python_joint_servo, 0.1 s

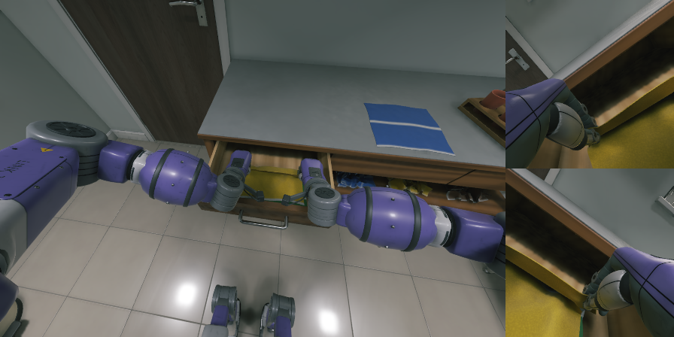R joints 82 44 -97 114 -13 -72 100, 512 -116 720, 38 -1 -93, 93 -1 38, 0, tips 12 45 125, 23 50 126, 3 51 127, -13 47 122. L joints 96 35 -113 112 -8 -77 111, 514 80 721, 38 -1 -93, -93 1 -38, 0, tips 17 -41 125, 22 -50 126, 6 -46 125, -13 -47 122. Torso joints 359. Base. Head 8 56. Camera 177 10 1226, 55 8 -83, 14 -99 0
right.servo_j([1.439, 0.768, -1.693, 1.992, -0.234, -1.260, 1.739])
right.gripper.move(0.000)
right.move_thumb(0.012, 0.045, 0.125)
right.move_index(0.023, 0.050, 0.126)
right.move_middle(0.003, 0.051, 0.127)
right.move_ring(-0.013, 0.047, 0.122)
left.servo_j([1.678, 0.619, -1.979, 1.959, -0.148, -1.340, 1.934])
left.gripper.move(0.000)
left.move_thumb(0.017, -0.041, 0.125)
left.move_index(0.022, -0.050, 0.126)
left.move_middle(0.006, -0.046, 0.125)
left.move_ring(-0.013, -0.047, 0.122)
torso.move(0.359)
base.move(0.000, 0.000, 0.000)
head.move(0.140, 0.977)

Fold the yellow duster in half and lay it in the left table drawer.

right.servo_j([1.459, 0.788, -1.691, 2.044, -0.120, -1.274, 1.700])
right.move_thumb(0.020, 0.080, 0.107)
right.move_index(0.018, 0.028, 0.115)
right.move_middle(0.005, 0.038, 0.120)
left.servo_j([1.711, 0.630, -1.986, 2.011, -0.037, -1.342, 1.905])
left.move_thumb(0.019, -0.073, 0.108)
left.move_index(0.019, -0.029, 0.116)
left.move_middle(0.005, -0.037, 0.120)
left.move_ring(-0.013, -0.048, 0.122)
torso.move(0.358)
head.move(0.139, 0.976)
